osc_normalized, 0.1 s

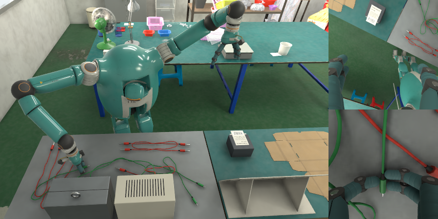R 325 -412 -1, 1 12 -99, -100 -2 -1, 9, tips 0 -15 129, 12 10 129, -12 13 131. L 397 383 522, 0 0 -100, 0 -100 0, 126, tips 0 75 145, 12 -74 147, -12 -74 147. Base. Camera 1158 -351 1052, -67 35 -65, 45 89 2

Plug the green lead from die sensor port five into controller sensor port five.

[0.000, 0.000, 0.000, 0.000, 0.000, 0.000, 0.86, 0.000, 0.000, 0.000, 0.000, 0.009, 0.000, 0.000, 0.000, 0.000, 0.000, 0.000, 0.000, 0.000, 0.000, 0.000, -1.00, 0.000, 0.000, 0.000, 0.000, 0.000, 0.000, 0.000, 0.000, 0.000, 0.000, 0.000, 0.000]
